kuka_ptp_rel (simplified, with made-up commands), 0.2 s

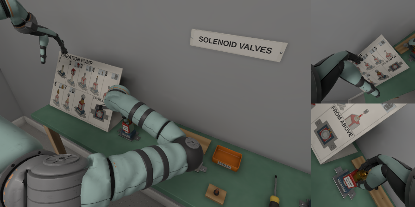R joints 69 46 -56 122 77 -103 96, 469 -58 91, 0 1 -100, 95 32 0, 22, tips 5 21 104, 20 56 105, 5 56 105. L joints 149 78 -91 128 141 -109 124, 360 153 369, 0 0 -100, -98 -19 0, 81, tips 13 10 103, 18 -89 104, 3 -90 105. Torso joints 233. Base. Camera -1 -476 617, 70 41 -58, 51 -86 1

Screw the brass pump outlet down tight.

R: PTP_REL {A1 0.13, A2 0.08, A3 0.11, A4 0.00, A5 0.26, A6 -0.08, A7 -0.01}
R: GRIP(26.0)
R: SET_thumb({thumb_x 0.5, thumb_y -3.8, thumb_z 0.1})
R: SET_index({index_x 0.2, index_y 3.6, index_z 0.2})
R: SET_middle({middle_x 0.0, middle_y 3.7, middle_z 0.3})
L: PTP_REL {A1 -0.06, A2 -0.03, A3 -0.01, A4 -0.06, A5 -0.06, A6 0.03, A7 -0.05}
